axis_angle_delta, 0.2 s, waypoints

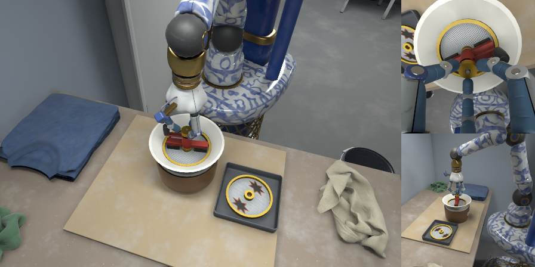R 446 136 1006, 0 0 -100, -44 -90 0, 30, tips 0 -23 145, 20 11 145, -20 11 146. Base. Camera 789 416 1507, -53 -37 -76, -60 80 4

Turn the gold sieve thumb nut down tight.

position: 0.0 0.0 -0.1; rotation: 0.00 0.00 1.00 29.0; gripper: 3.2; thumb: 0.0 -0.1 0.1; index: 0.1 0.1 0.1; middle: -0.1 0.1 0.0
base: 0.0 0.0 0.0
